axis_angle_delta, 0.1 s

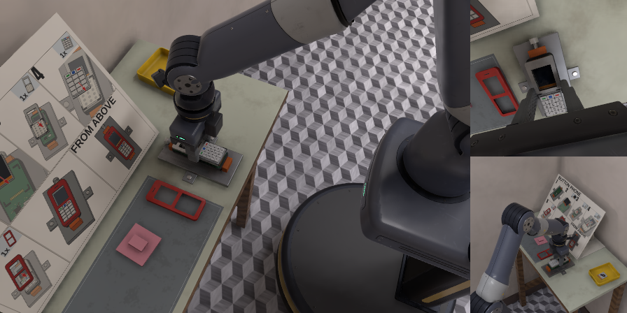R 513 163 49, -1 0 -100, -1 -100 0, 41. Base. Camera 305 514 698, 18 -47 -86, -92 -39 3

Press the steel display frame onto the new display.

position: 0.0 0.0 0.0; gripper: 3.1
base: 0.0 0.0 0.0
